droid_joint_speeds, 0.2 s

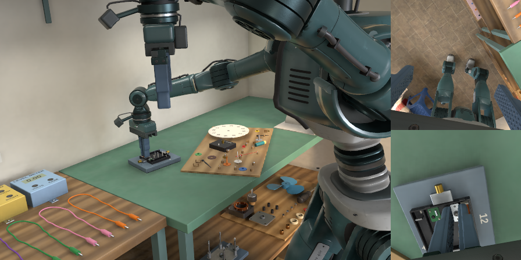R joints 57 51 -60 48 73 -79 -44, 518 -510 42, 0 0 -100, 61 -79 0, 9. L joints 126 38 -98 105 -59 97 -114, 392 141 410, 0 0 -100, 0 -100 0, 110. Torso joints 447. Base. Camera 352 837 571, -1 -95 -32, -100 3 -5

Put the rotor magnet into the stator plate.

[0.00, 0.00, 0.00, 0.00, 0.00, 0.00, 0.00, 0.91, 0.00, 0.00, 0.00, 0.00, 0.00, 0.00, 0.00, 0.00, 0.000, 0.000, 0.000, 0.00]
